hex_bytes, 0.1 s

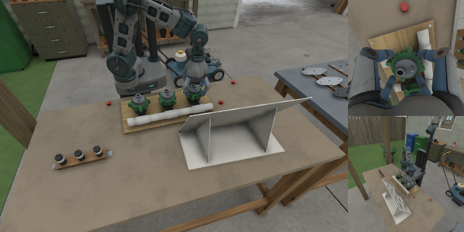R 99 543 716, 0 100 0, -71 0 -71, 87, tips 0 -52 157, 52 0 157, 0 54 157, -54 0 157. Base. Camera 647, -1 72 70, 100 1 0

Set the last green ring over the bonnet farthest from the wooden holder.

8037FF7DC8018015AC68C800800800800800800800800800800800800800800800
